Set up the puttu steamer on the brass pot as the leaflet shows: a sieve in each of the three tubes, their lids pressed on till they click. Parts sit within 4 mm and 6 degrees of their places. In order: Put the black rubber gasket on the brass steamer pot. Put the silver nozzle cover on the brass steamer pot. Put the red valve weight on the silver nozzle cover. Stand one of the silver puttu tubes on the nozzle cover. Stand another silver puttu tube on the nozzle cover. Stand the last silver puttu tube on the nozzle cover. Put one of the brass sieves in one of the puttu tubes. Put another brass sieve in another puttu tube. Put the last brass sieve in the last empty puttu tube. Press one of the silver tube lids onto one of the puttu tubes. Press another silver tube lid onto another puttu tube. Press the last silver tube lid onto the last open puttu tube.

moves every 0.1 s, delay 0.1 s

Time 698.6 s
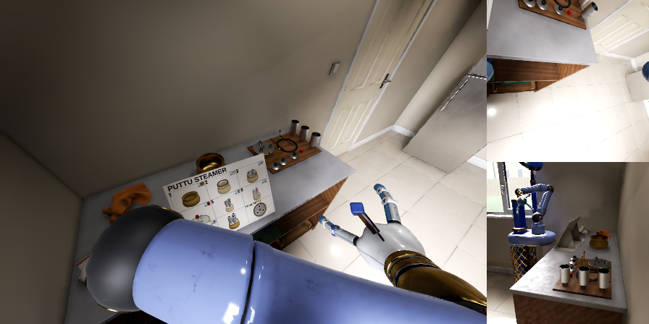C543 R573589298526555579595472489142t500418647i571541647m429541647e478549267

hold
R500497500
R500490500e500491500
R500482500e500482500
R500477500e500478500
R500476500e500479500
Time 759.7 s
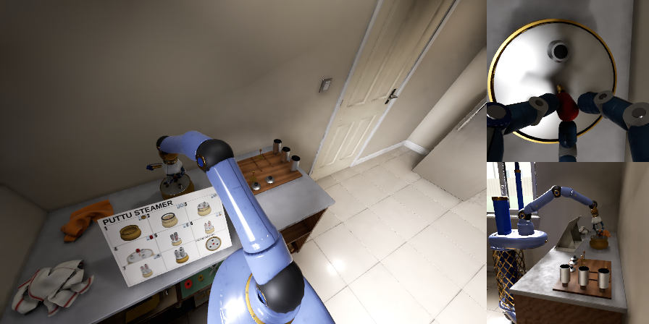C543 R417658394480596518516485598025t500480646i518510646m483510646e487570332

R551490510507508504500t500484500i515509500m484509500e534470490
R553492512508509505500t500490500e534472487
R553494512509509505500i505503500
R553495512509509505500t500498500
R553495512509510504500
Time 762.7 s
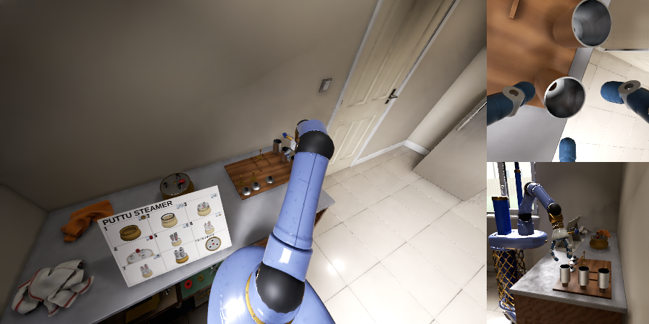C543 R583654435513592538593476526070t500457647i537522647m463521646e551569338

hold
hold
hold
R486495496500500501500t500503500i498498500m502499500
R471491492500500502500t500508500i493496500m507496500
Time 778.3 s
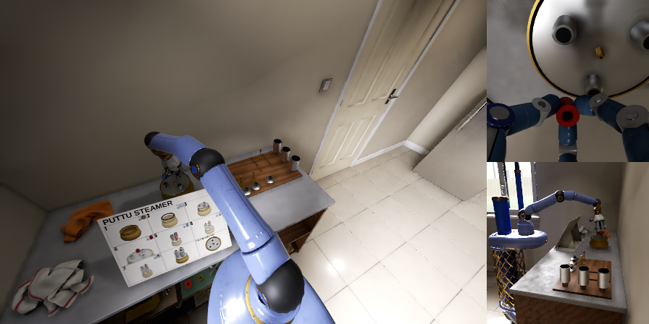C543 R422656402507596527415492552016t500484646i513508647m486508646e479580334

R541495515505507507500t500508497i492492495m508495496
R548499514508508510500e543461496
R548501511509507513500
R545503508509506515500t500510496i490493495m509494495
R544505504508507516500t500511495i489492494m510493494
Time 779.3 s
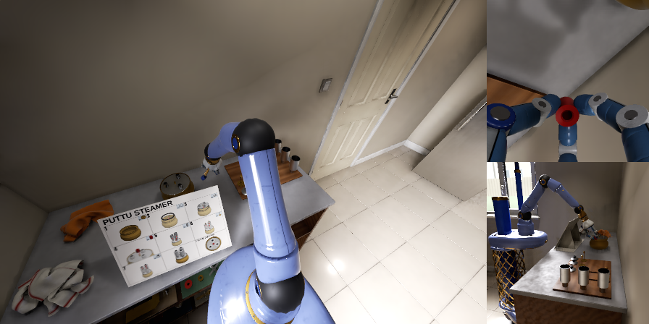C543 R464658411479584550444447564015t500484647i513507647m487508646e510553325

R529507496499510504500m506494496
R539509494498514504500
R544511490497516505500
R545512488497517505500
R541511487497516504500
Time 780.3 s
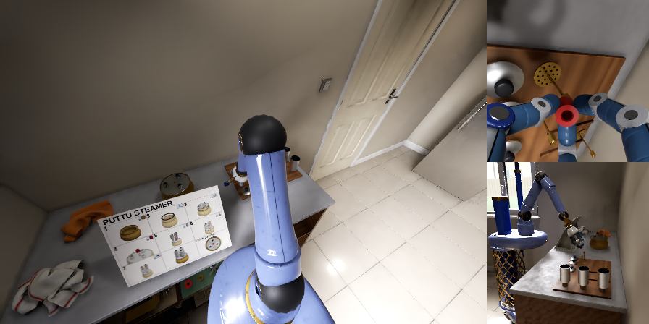C543 R501667401490584554487445583016t500483647i513507647m486507646e513548320

R523507487493515495500
R520507488491514493500
R518507489490514491500t500510495i492492495m508494495
R516506490490514491500t500511495i490491494m509493495
R513505490490513490500t500512495m510493495
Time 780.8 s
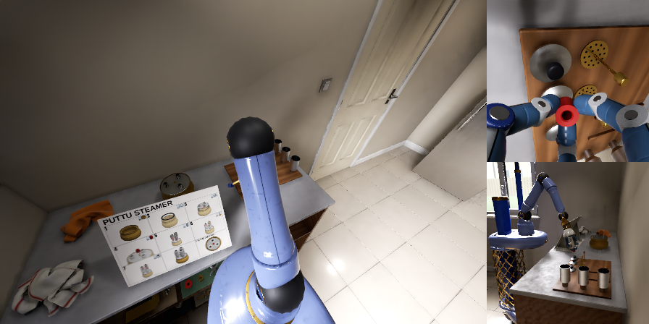C543 R513672394510590541505458591016t500483647i513507647m486507646e506549319

R513505490490513490500t500511495
R513506490491513490500e487510508
R513506490491512489500e488512510
R512506489490512489500t500510495i492493495m507493495e486514511
R511506489490512489500t500509496i493493496m506494496
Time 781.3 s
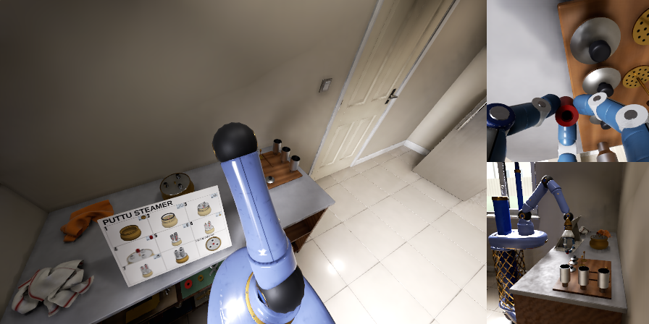C543 R520674388532592522520471594015t500484647i513507647m487507646e499554322

R512506489490512489500t500510495i492493495m507493495
R513506488491512489500t500511495i491492495m509493495
R513508486491511490500t500510495i492492495m508494495
R513509484491511490500t500509496i494494496m505495497
R514510483492511490500i494494497
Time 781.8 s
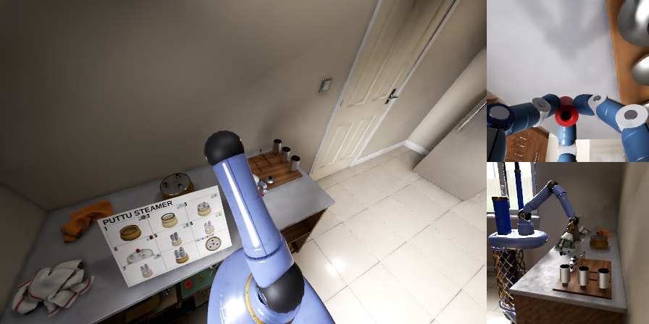C543 R528678380553585494537483591015t500483647i513507647m486507646e492564329

R513511483494510491500t500510496i493493496m506494497
R511512486496507494500i494494497m506495497
R507511490498505497500
R504507494
hold
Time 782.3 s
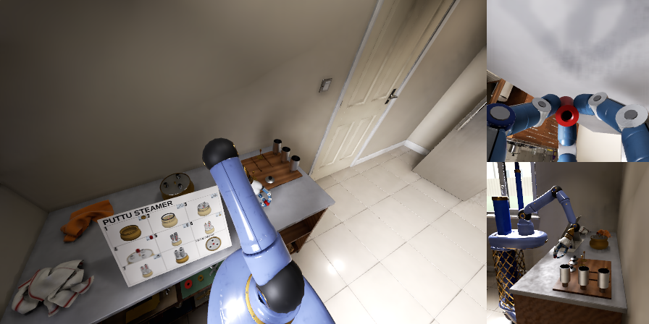C543 R534684372561576477549486586016t500484647i513507647m486508646e489573335

hold
hold
R499505501499501498500
R499510501498503497500
R499511501498503497500
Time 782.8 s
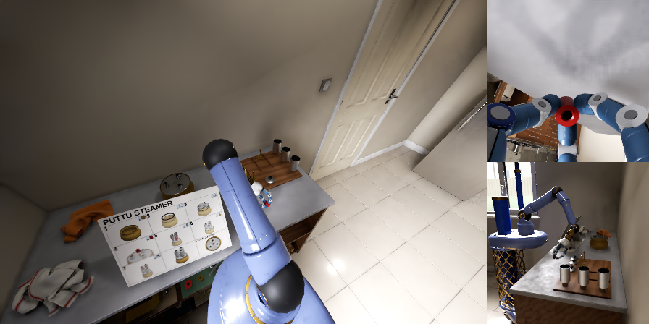C543 R535685372562575476550486585016t500484647i513507647m486508646e488574336

R500509500499502498500
R500508500
R500507500500500499500t500507497i495495497m504495498
Rt500502499i498498499m501498499
R500498500t500499500i501500500m499500500
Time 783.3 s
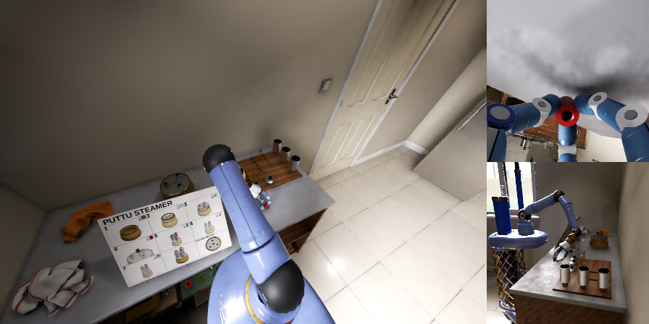C543 R535690372564572472552486584016t500484647i513507647m486508646e486581339

R500497500t500499500i501501500m499501500
R500497500t500499500i502501500m498501500
Rt500498500i502501500m498501500
Rt500495500i506503500m495503500
R499496500t500491499i509505499m491505500
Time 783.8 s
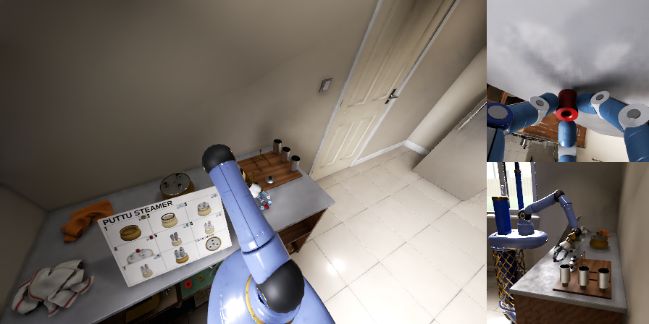C543 R535689372564572473552485584021t500481647i516509647m484509646e486580338

R499492501m493504500
R500489500
R501486500t500498500
R501484500m499501500
R501484499
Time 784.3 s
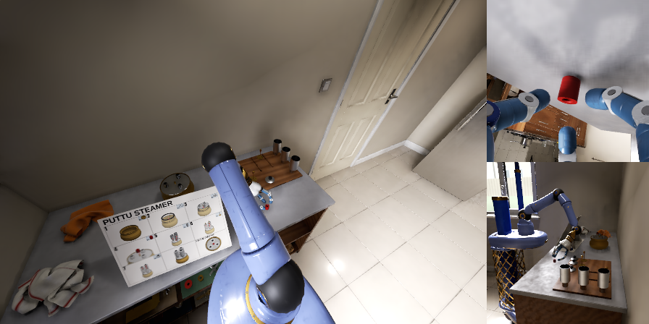C543 R534685372564572473552485584039t500472646i524513646m476513646e487577337

R501490499
hold
hold
R500497501501503503500
R501494501502505506500
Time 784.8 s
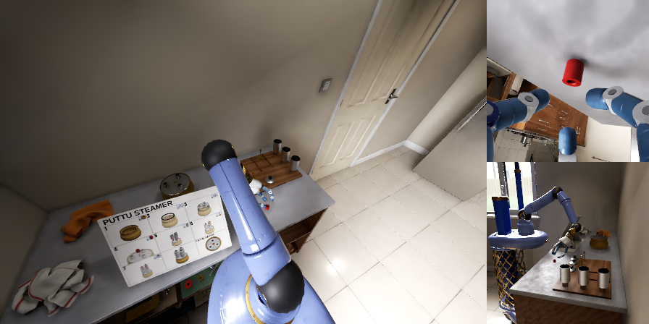C543 R535681371564572473552485584040t500472646i525514646m476514646e488574335

R502493500502506506500
R501494500502506506500
R502493500503508509500
R504493500504511512500
R505493500505512513500
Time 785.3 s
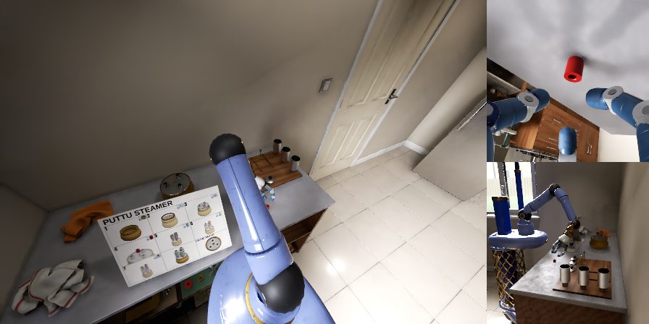C543 R535678372553579470561488578040t500472646i525514646m476514646e495568334

R505493500505512512500t500502500i498499500m502499500
R505494500504511511500t500508500i493497500m507496500
R505496500503509509500t500511500i490495500m510494500
R505498499502508508500i493496500m507496500
R505498499503509508500t500503499i495497498m505497498
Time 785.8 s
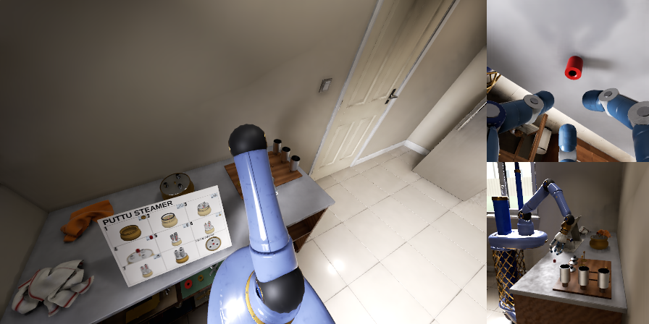C543 R537675372526591468579498561028t500479646i519511647m481511647e507561333

R506499499503511510500t500501500i499499500m502499500
R507500498503512512500t500501500i499499500m501499500
R508501498504513513500t500505498i495497498m505497498
R507502498504514513500t500501500i499500500m501500500
R507503497503514512500t500501500i499500500m501499500
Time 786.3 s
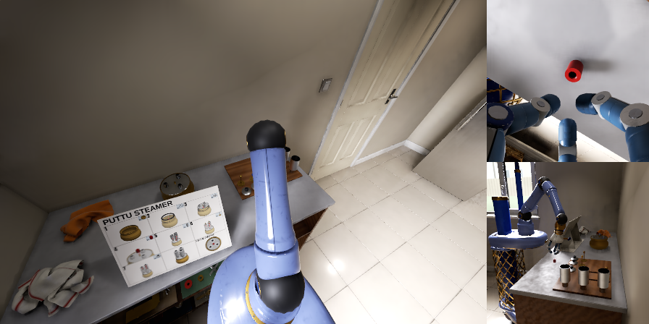C543 R539675371502596471589512544017t500484646i514508646m486508646e519558333

R506503498503513512500t500503499i496498498m504498498
R506503498504513513500t500499501i501501501m499501501
R506504497504513513500t500502499i497498499m503498499
R505505497503514513500t500499501i502501502m498501502
R504505497503514513500t500501500i499499500m501499500
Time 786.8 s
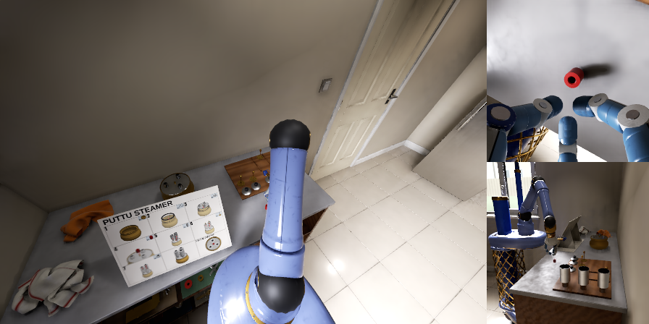C543 R541677370476595479593529525012t500486646i512507645m488507645e533557332

R504505497504513513500t500504498i495497497m506497497
R504505497504513513500t500499501i501500501m499501501
R504506497503513513500
R504506497503513513500
R504507497503513513500
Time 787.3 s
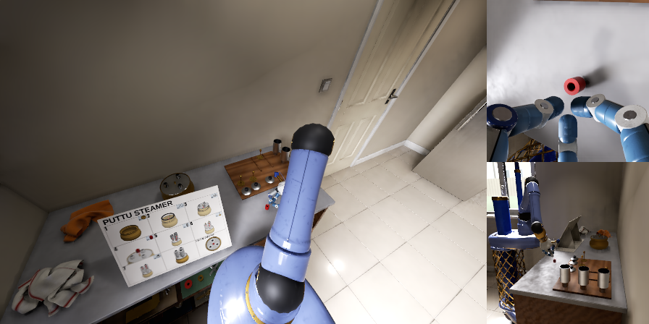C543 R543680369449586496586551502011t500486646i511506646m489506646e547560332

R503507497503513514500
R502507497503513514500
R502507498503513514500
R502508498503512513500
R502508498503511512500
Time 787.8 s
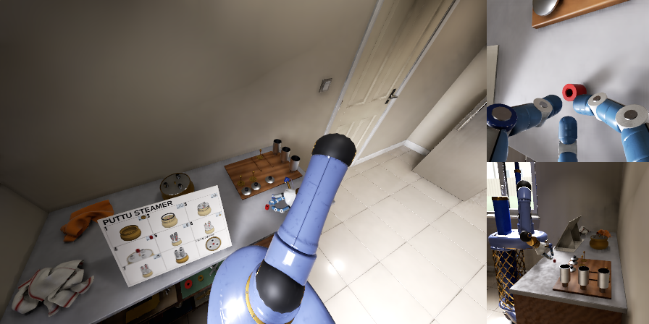C543 R544683368430570515569572487014t500485647i513507647m487507647e562567331

R501507498502508510500
R501505498502506508500
R501505499502506507500
R500506499502506506500
R500504499501504504500
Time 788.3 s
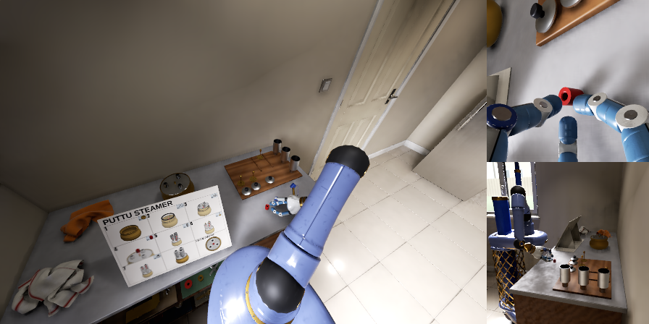C543 R544686368422556529552583480014t500485647i513507647m487507647e572575329

R500501500
hold
hold
R495504500
R490507500
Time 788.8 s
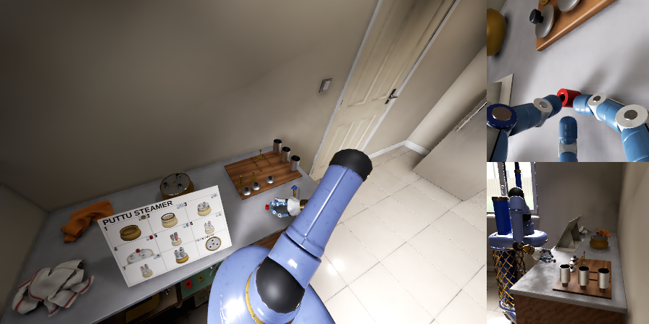C543 R544688368422553533549585479014t500485647i513507647m487507647e575577329

R490505501
R492502502
R493501503
R493500503
R493500503
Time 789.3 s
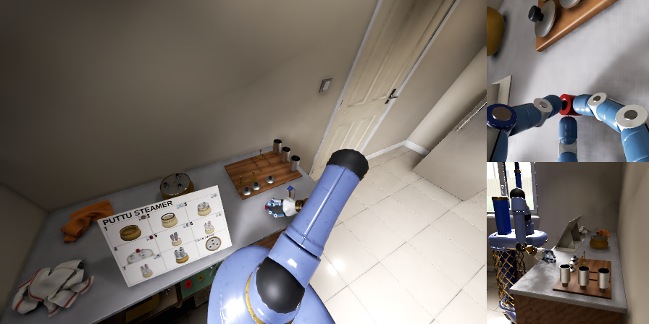C543 R539690369422553533549585479014t500485647i513507647m487507647e574578331

R494500503
R494500502
R493500502
hold
Rt500498500i502502500m498501500
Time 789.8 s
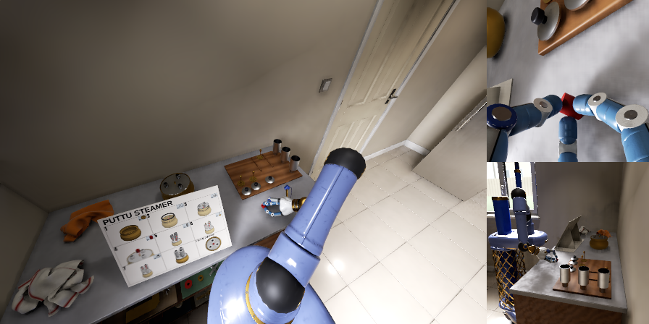C543 R536690370422553533549585479014t500485647i513507647m487507647e572578332

R502498500t500492500i507505500m493504500
R504497499t500490500i508505500m491505500
Ri507504500
R501499499
Rt500499500
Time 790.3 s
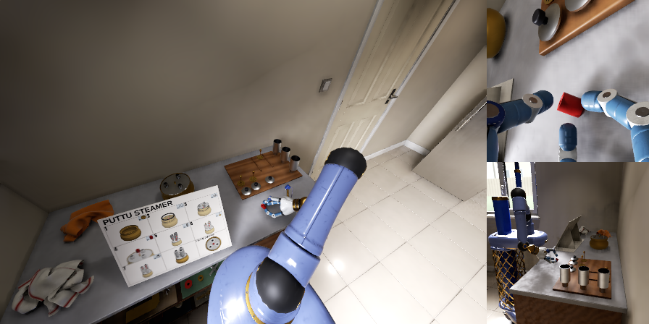C543 R537689370422553533549585479033t500475647i521512647m479512647e572577331

hold
hold
R500500501500496499500t500499500i501500500m499500500
R500501501500493499500
R500501501500491499500
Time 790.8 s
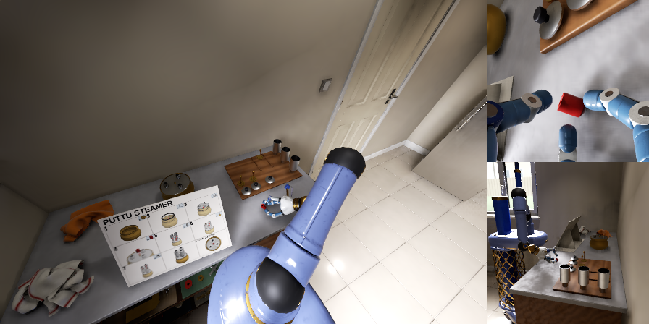C543 R537689370421553530550585481035t500474647i522513647m478513647e572577332

R500501501500491499500
R499501502499491499500
R499501502499491499500
R499500502500491499500
R499501501500491499500
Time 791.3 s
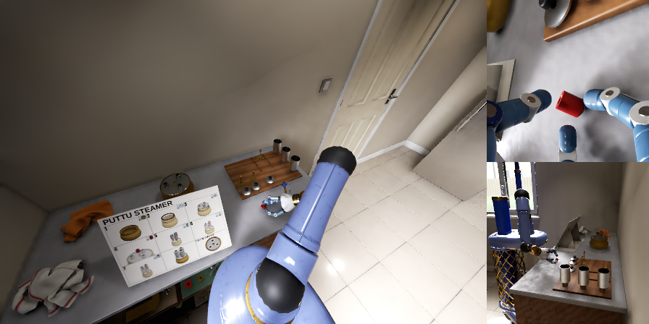C543 R536690370418555515554584489036t500474647i522513647m477513647e569579335

R497501501500493499500
R495502501500495499500
R492502501
R491502501t500503500i497499500m503499500
R494501501t500505500i495498500m505497500
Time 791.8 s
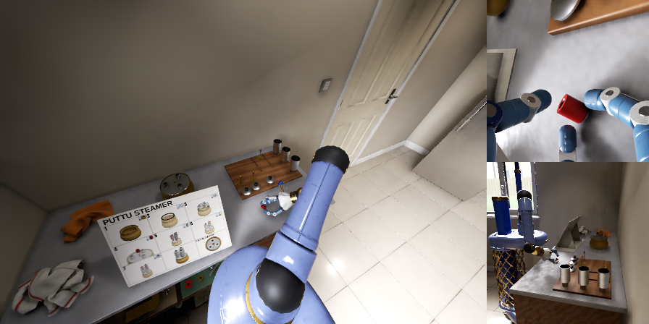C543 R534691371418556508556583495036t500474647i522513647m478513647e566581338

R498501500500499500500t500505500
R500500500t500505500i495497500m505497500
R500500500500499500500t500505500i495497500m505497500
R500499500500498500500t500501499i498499499m502499499
Rt500503498i494497497m506497497
